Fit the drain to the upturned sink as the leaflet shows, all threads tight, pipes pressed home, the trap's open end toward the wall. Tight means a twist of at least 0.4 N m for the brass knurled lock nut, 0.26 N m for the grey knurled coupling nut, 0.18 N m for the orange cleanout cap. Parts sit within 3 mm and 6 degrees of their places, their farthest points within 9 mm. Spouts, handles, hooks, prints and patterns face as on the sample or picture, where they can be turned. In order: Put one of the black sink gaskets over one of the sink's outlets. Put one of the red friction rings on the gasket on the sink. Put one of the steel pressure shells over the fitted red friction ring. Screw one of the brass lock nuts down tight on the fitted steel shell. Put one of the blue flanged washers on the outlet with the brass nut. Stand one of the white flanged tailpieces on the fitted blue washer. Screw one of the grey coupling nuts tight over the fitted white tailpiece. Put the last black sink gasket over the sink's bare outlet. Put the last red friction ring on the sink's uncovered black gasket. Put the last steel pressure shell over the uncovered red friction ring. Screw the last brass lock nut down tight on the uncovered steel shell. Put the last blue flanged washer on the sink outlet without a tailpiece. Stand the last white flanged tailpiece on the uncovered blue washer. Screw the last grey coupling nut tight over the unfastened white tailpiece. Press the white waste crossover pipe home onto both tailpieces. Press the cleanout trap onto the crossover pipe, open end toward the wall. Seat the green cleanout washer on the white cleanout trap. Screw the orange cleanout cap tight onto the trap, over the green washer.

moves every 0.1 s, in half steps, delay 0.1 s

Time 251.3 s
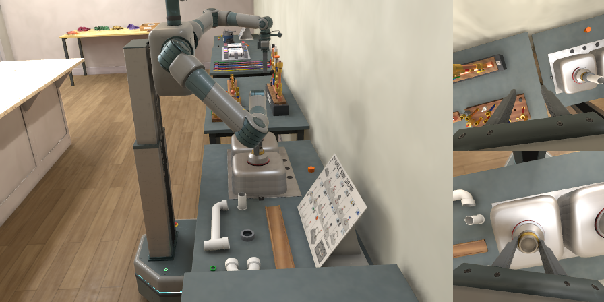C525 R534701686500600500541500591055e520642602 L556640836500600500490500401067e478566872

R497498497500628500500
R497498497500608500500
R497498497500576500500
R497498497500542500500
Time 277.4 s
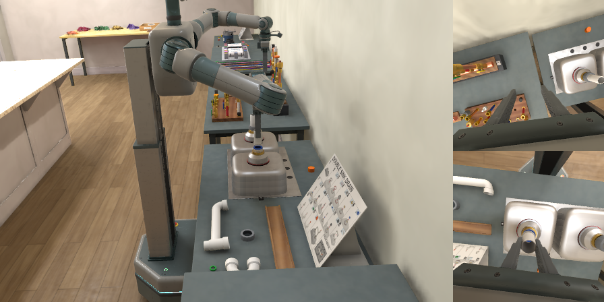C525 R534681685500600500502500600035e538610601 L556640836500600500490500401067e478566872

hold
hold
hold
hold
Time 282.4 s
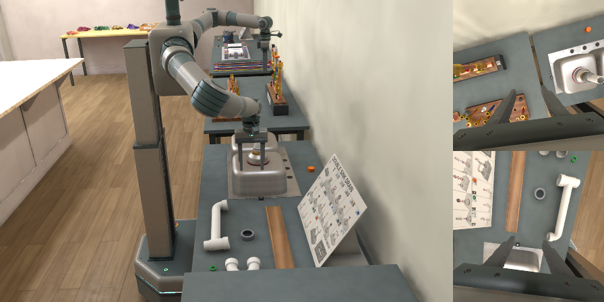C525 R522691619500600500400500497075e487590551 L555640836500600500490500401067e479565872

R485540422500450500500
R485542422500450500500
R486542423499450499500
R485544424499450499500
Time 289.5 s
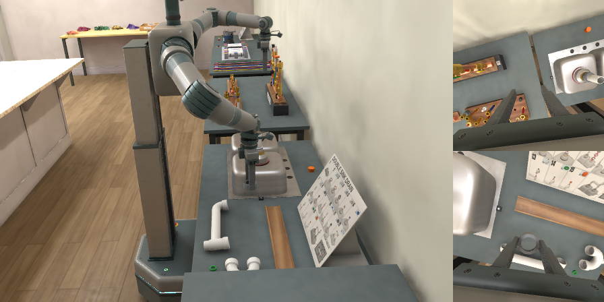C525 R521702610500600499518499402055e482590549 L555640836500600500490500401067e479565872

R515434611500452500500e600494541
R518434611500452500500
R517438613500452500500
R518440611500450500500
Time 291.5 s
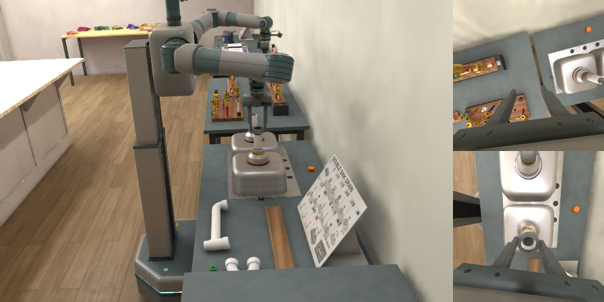C525 R534675686500600500599500487055e546583606 L556640836500600500490500401067e478566872

hold
hold
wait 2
R497500494
hold
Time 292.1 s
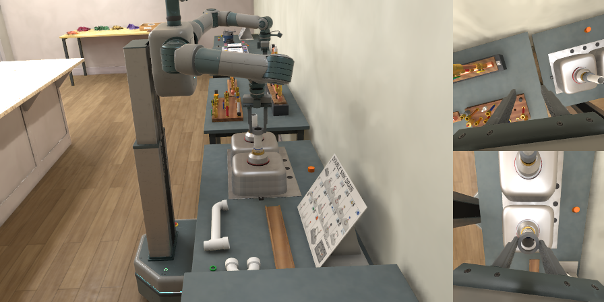C525 R534676686501600500599499487055e546583606 L555640836500600500490500401067e478566872

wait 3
R499498499
hold
hold
R497506497
R496514496
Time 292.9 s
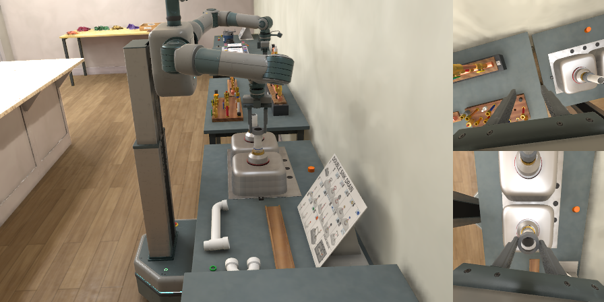C525 R534676686501600500599499487055e546583606 L556640836500600500490500401067e478566872

R494522497
R496526496
R497526497
R499520499
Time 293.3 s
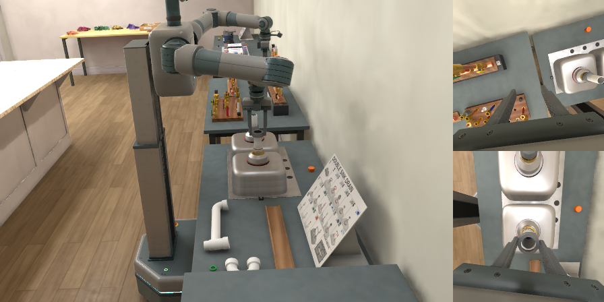C525 R533680685500600500599500487055e546586606 L555640836500600500490500401067e478566872

R499512499500500500500
hold
hold
hold
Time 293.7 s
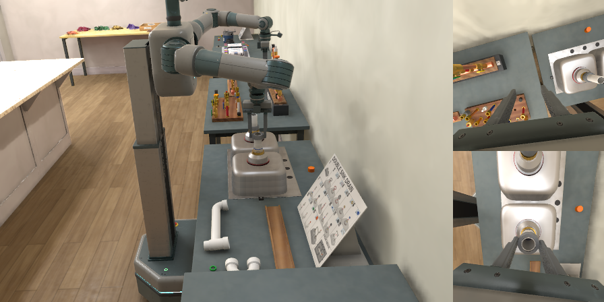C525 R534682686500600500599500487055e546588606 L556640836500600500490500401067e478566872

R499514499
R499530499
R499550499
R499560499
R497558497
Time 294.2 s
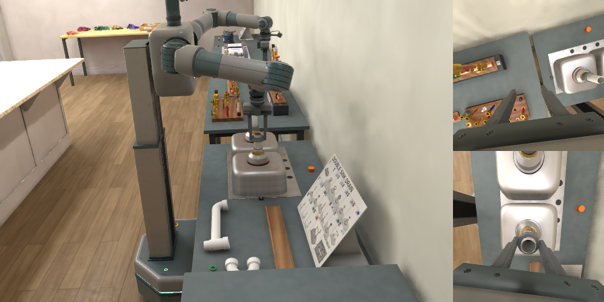C525 R534686686500600500599500487055e546591606 L555640836500600500490500401067e478566872

R499546499
R499532499
R499524499
hold
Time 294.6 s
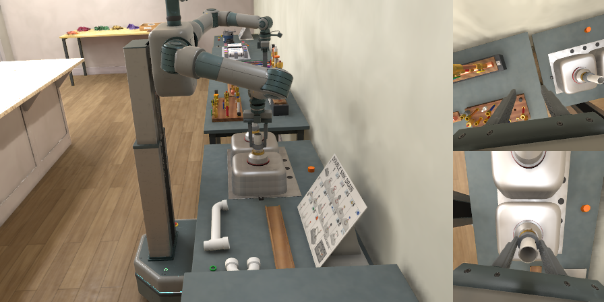C525 R534695686500600500599500487055e545597607 L556640836500600500490500401067e478566872

hold
hold
R499502499500522500500
R499502499500548500500
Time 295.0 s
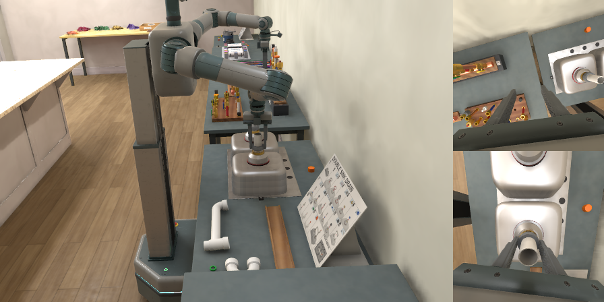C525 R534696685500600500599500487055e545598607 L555640836500600500490500401067e478566872

R499502499501584499500
R499502499501612499500
R497502500500630500500e479548486
R497502500500640500500
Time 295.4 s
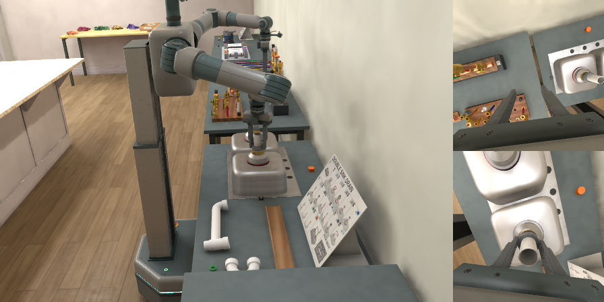C525 R534696685500600500587500451055e543602605 L555640836500600500490500401067e478566872

R497502500500642500500
R497502500500642500500
R497502500500642500500
R497502500500642500500
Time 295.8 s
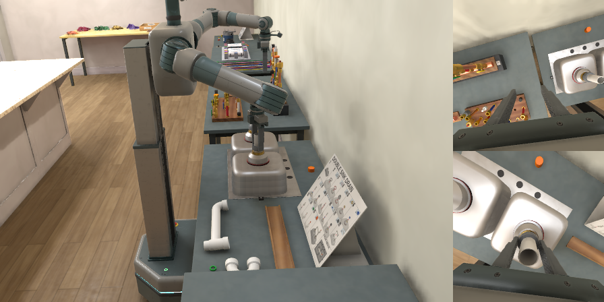C525 R533696686500600500526500404055e539611603 L555640836500600500490500401067e478566872

R500502500500642500500
R500502500500642500500e475548496
R500502500500642500500
R500502500500642500500
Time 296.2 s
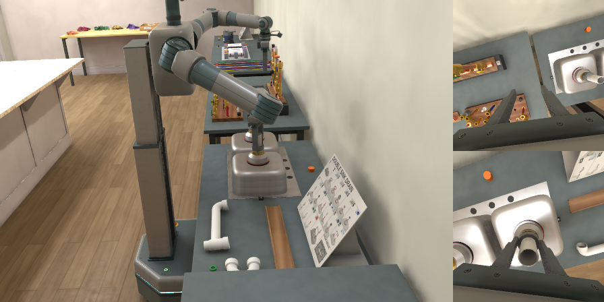C525 R533696686500600500449500414055e535619602 L555640836500600500490500401067e478566872

R500502500500642500500
R500502500500642500500
R500502500500642500500
R500502500500642500500
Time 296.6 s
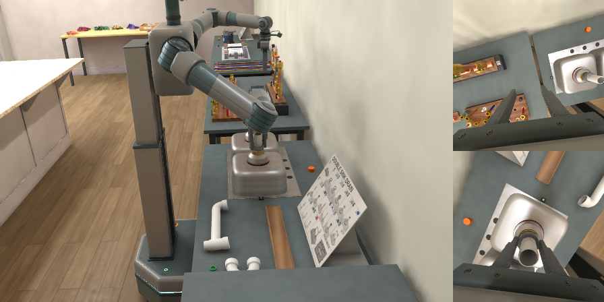C525 R534696686500600500403500477055e530628601 L555640836500600500490500401067e478565872

R500500500500642500500
R500500500500642500500
R500500500500642500500
R499500499500642500500
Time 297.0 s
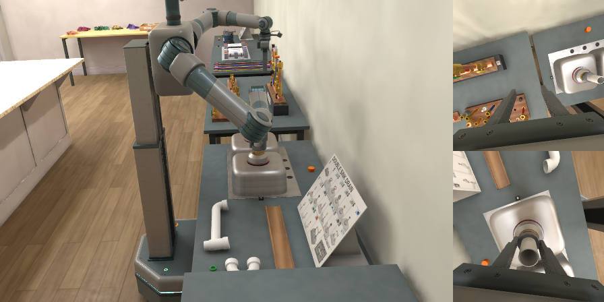C525 R534696686500600500416500554055e524637602 L555640836500600500490500401067e478566872

R499500499500642500500e463552513
R499500499500642500500
R499500499501642499500
R499500499501642499500
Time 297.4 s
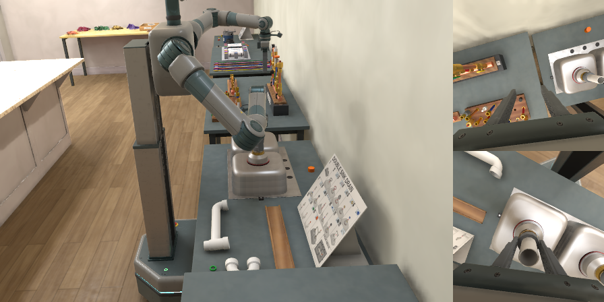C525 R534697686500600500480500598055e518645604 L555640836500600500490500401067e478566872

R499500499501642499500
R499500499501638499500
R499500499501620499500e474532519
R499500499501594499500e496506504
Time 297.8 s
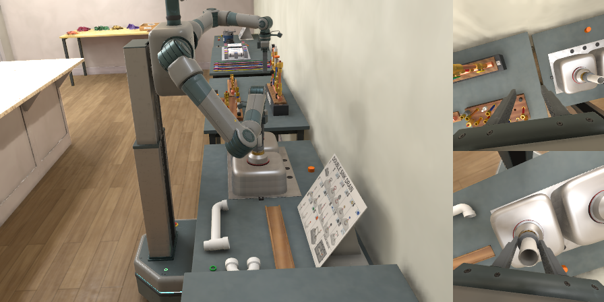C525 R534697686500600500556500583055e510655608 L555640836500600500490500401067e478566872

R499500499501560499500
hold
hold
hold
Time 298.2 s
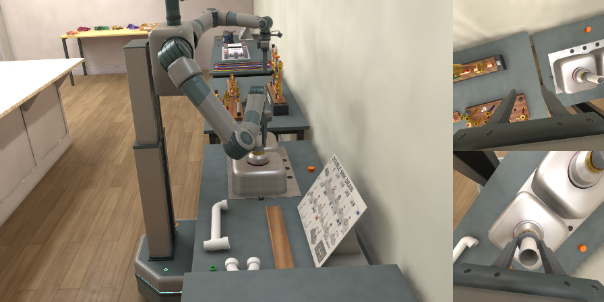C525 R534697685500600500585500552055e509656609 L556640836500600500490500401067e479566872

hold
R499500499501500499512
hold
R499498499500496500500e509490495
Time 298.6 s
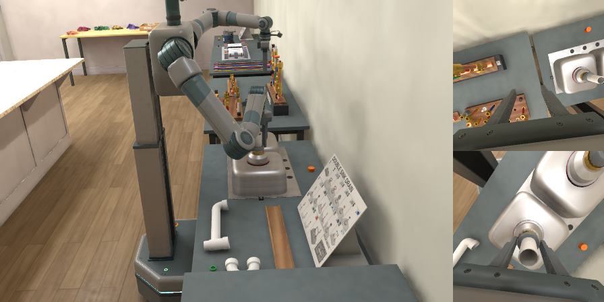C525 R534697686500600500586500551067e509656609 L555640836500600500490500401067e479566872

R499498499500476500500e529466484
R500498500500452500500e554436470
R500498497500416500500e565418465
R499498496500388500500
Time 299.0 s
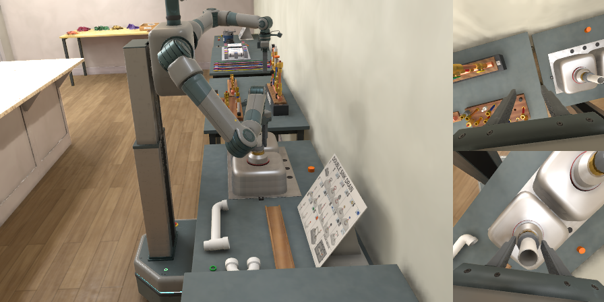C525 R534697686500600500580500560067e512652607 L555640836500600500490500401067e478565872

R497498497501370501500
R496498498501362501500
R497498500501360501500
R499498499501358501500e542440489
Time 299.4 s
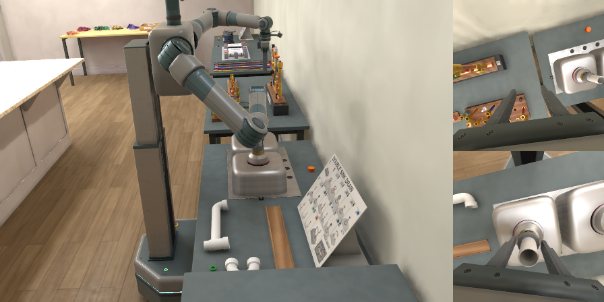C525 R534697686500600500525500597067e521640602 L556640836500600500490500401067e478565872

R499498499500358500500
R497498497500358500500
R497498497501360501500
R497496497501360501500
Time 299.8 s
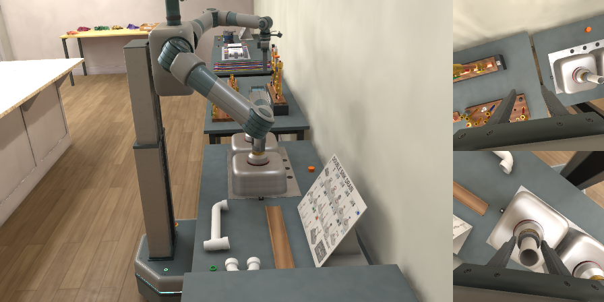C525 R534697686500600500446500584067e528631601 L556640836500600500490500401067e478566872

R499496499501364501500
R499498499500366500500
R497498500500366500500
R499498499500364500500
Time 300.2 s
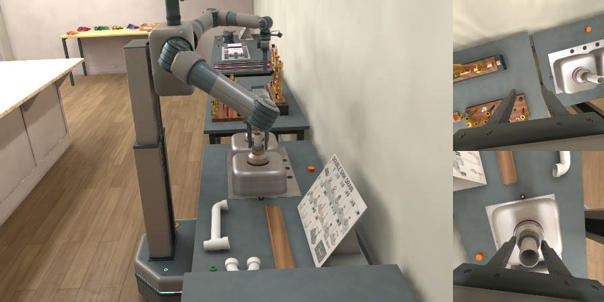C525 R534697686500600500402500522067e533623601 L555640836500600500490500401067e478566872

R499498499501360501500
R499498499501360501500
R499498499500358500500
R497498497500358500500
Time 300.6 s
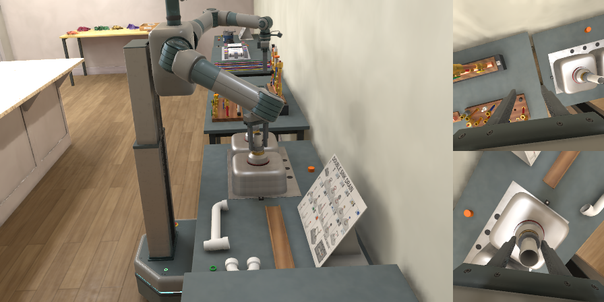C525 R534697686500600500416500446067e537615602 L556640836500600500490500401067e478566872

R499498499500358500500
R499498499500360500500
R499498499500360500500
R499498499500358500500e526442519
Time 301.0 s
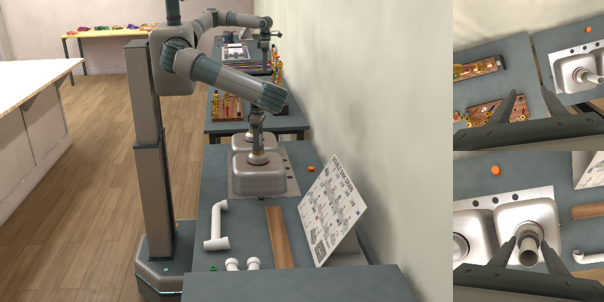C525 R534697686500600500481500402067e541608604 L555640836500600500490500401067e478566872

R497498497500358500500
R499498499500358500500
R497498500500358500500
R499498499500360500500
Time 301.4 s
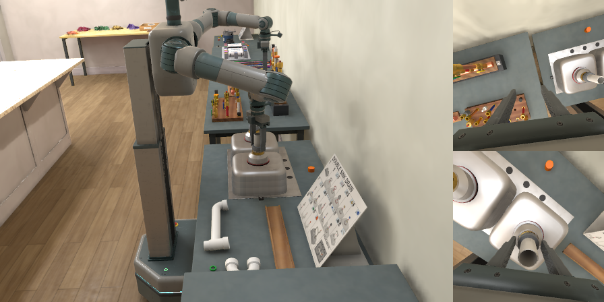C525 R534696686500600500558500419067e545599607 L556640836500600500490500401067e478566872

R499498499500378500500
R499498499500400500500
R497498497500436500500
R497498497500466500500
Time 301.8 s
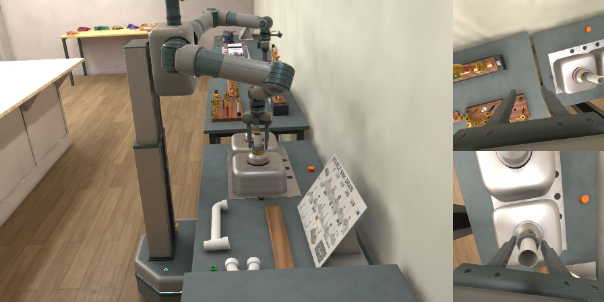C525 R534696686500600500597500477067e548591611 L555640836500600500490500401067e478566872

hold
hold
hold
R499498499499500499460
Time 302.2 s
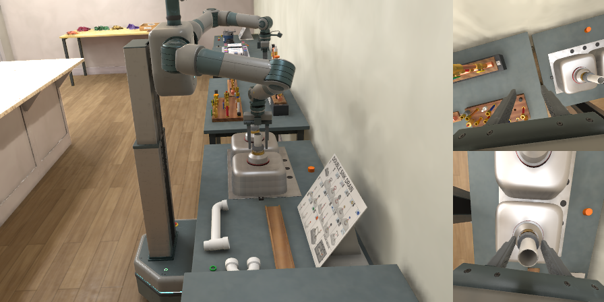C525 R534696686500600500600500492067e548590612 L555640836500600500490500401067e478566872

R499498499499500499460
R500498497500500500460
R500498497500500500490
R500498497500502500490
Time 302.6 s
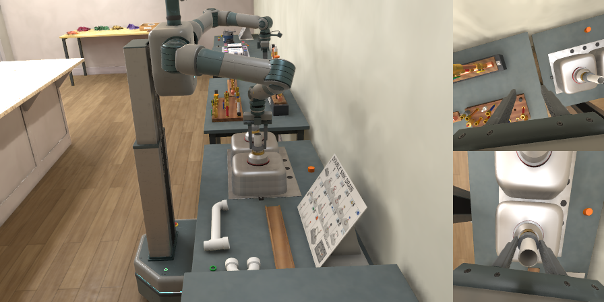C525 R534696686500600500600500492056e548590612 L555640836500600500490500401067e478566872

R500498497500518500490
R500498497500542500500
R500498497500578500500e491526487
R500498497500608500500
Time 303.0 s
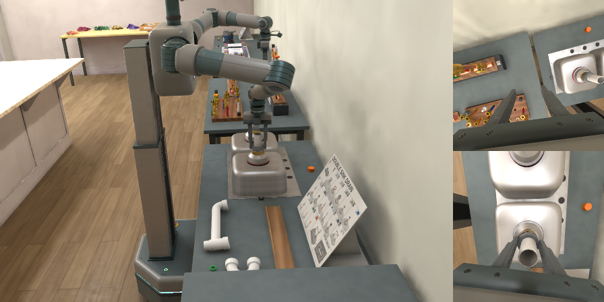C525 R534696686500600500598500479056e548591611 L555640836500600500490500401067e478566872

R499498499500630500500
R499498499500638500500
R499498499500642500500
R499498499500642500500e479550484
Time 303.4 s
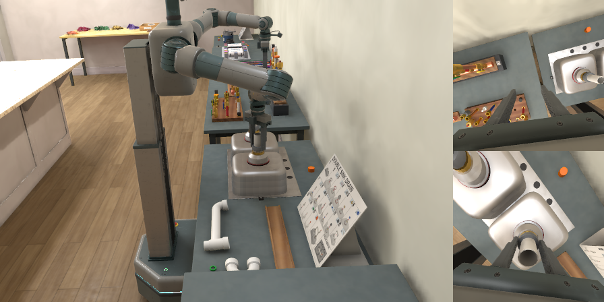C525 R534696686500600500560500420056e545598608 L556640836500600500490500401067e478566872

R499498499500642500500
R499498499500642500500
R499498499500642500500
R497498500500642500500
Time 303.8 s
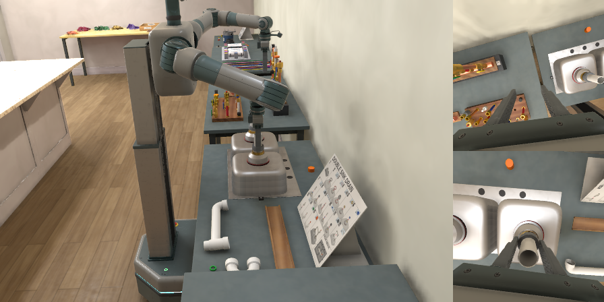C525 R534697686500600500483500401056e541606604 L555640836500600500490500401067e478566872

R497498500500642500500e478548491
R499498501500642500500
R499498501500642500500
R499498501500642500500
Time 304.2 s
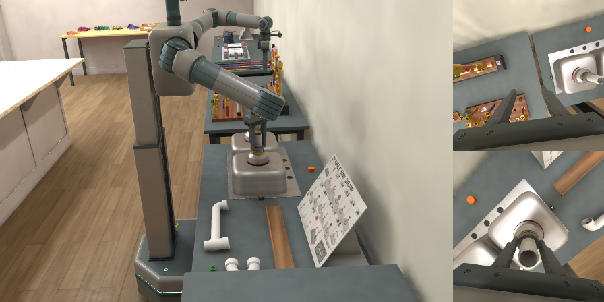C525 R534697685500600500417500444056e537615602 L556640836500600500490500401067e478566872

R499498501500642500500
R499498501500642500500
R500498503500640500500e473546497
R500498503500640500500
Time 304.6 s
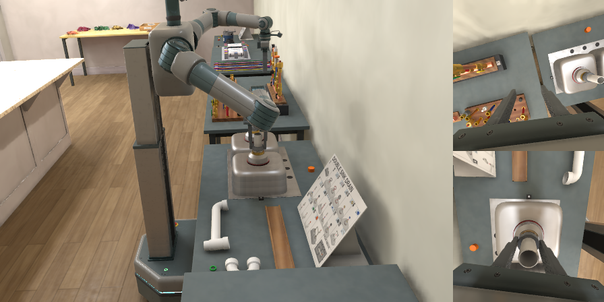C525 R534697685500600500402500522056e532624601 L555640836500600500490500401067e478566872

R501498501500642500500
R501498501501642499500
R501498501501642499500
R501498501501642499500
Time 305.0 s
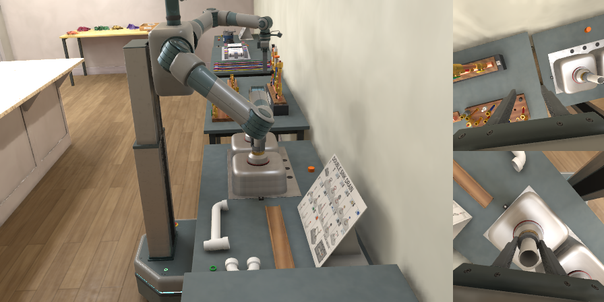C525 R533697685499600500448500586056e527632601 L555640836500600500490500401067e478566872

R501498501501642499500e466552510
R501498501501642499500
R503498500501642499500
R503498500501642499500
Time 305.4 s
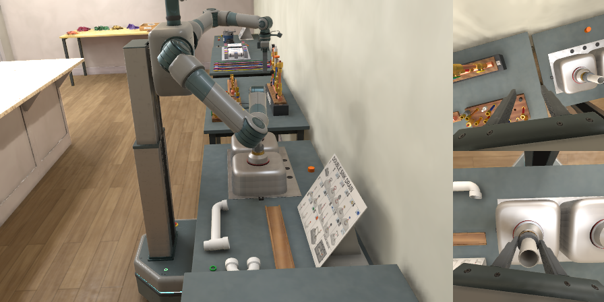C525 R533697686499600500526500596056e521641603 L555640836500600500490500401067e478566872

R503498500499642499500
R501498499499640499500
R501498499499624499500e474534519
R501498499499600499500e490514509
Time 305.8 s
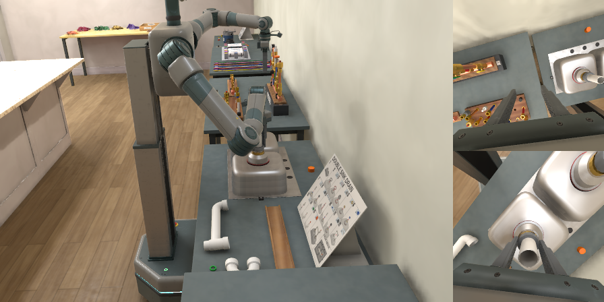C525 R533697686500600500588500548056e513651606 L555640836500600500490500401067e478566872

R501498499499566499500
hold
hold
hold
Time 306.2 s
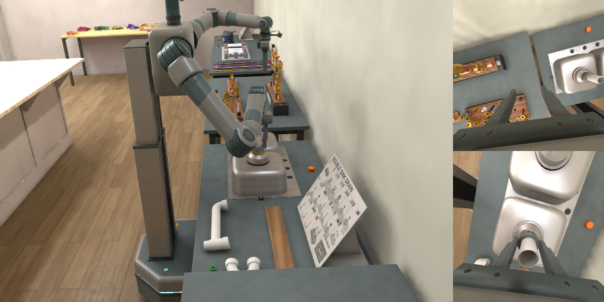C525 R534697686500600500599500513056e511653607 L555640836500600500490500401067e479566872

hold
R500498497500500500511
hold
hold
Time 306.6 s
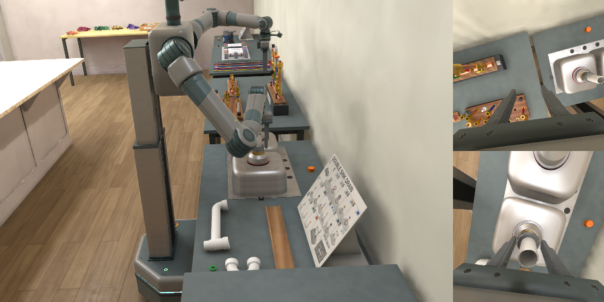C525 R534697686500600500599500512067e511653607 L555640836500600500490500401067e479566872

hold
hold
R497498500
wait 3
R499498499500478500500
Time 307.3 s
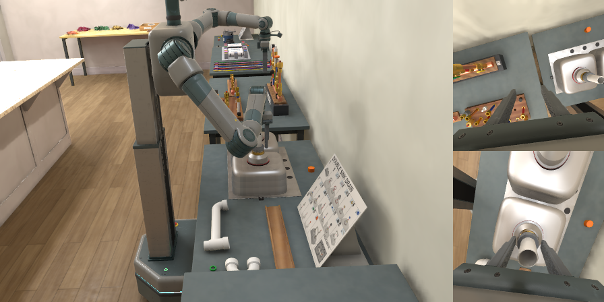C525 R534697686500600500599500512067e511653607 L555640836500600500490500401067e478566872

R499498499500452500500
R499498499500418500500e548442475
R497500497500392500500e558426471
R497498497501376499500
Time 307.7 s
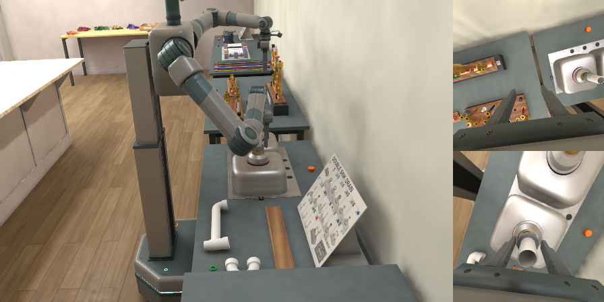C525 R534697686500600500594500534067e514650606 L555640836500600500490500401067e478566872

R497498497500368500500
R497498497501366501500
R497498500501364501500
R497498497501364501500e537442490
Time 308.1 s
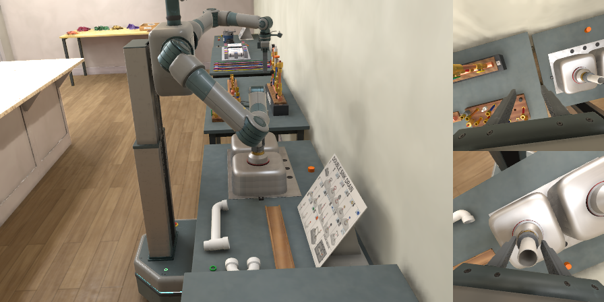C525 R534697686500600500548500588067e523639602 L556640836500600500490500401067e478566872

R497498497500364500500
R500498497500366500500
R499498499500366500500
R499498499501368501500
